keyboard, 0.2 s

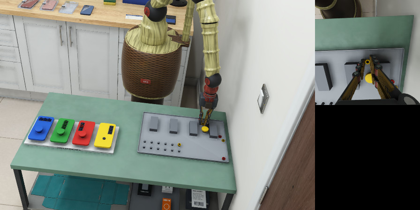R 362 1196 1396, 0 100 0, 100 0 -6, 15. Base. Camera 1220, 6 62 78, 100 -9 0

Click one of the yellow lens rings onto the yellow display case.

> a1 r18 s1 x15
